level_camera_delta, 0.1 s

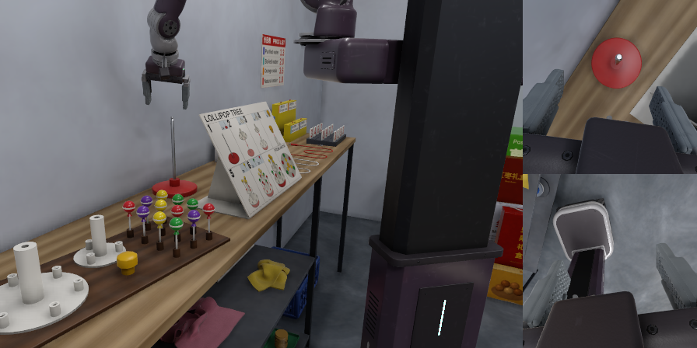R 502 78 1238, 0 100 0, 98 0 22, 94. L -266 116 1111, -10 90 42, 99 10 3, 94. Base. Camera 401, 1 28 96, 100 -3 0

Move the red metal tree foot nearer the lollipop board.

R500500500 L501515454496503492500 B500500500
